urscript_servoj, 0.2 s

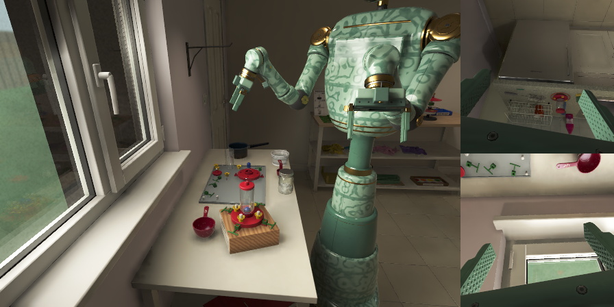R joints 32 -5 9 107 99 144 133, 501 -328 1310, 37 -29 -88, 52 85 -6, 110. L joints 30 -2 -3 107 37 -144 82, 508 279 1309, 42 30 -86, -55 84 2, 110. Torso joints 668. Base. Camera 1178 569 1525, -54 -75 -37, -80 60 -4
servoj([0.5645, -0.0844, 0.1582, 1.8600, 1.7257, 2.5092, 2.3180]) # right
rq_move(0) # right
servoj([0.5301, -0.0371, -0.0528, 1.8735, 0.6404, -2.5212, 1.4271]) # left
rq_move(0) # left
set_torso([0.668])
set_base([0.000, 0.000, 0.0000])

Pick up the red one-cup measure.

servoj([0.5644, -0.0837, 0.1592, 1.8596, 1.7278, 2.5082, 2.3184]) # right
servoj([0.5304, -0.0377, -0.0540, 1.8730, 0.6394, -2.5213, 1.4278]) # left
set_base([0.013, 0.016, 0.0079])
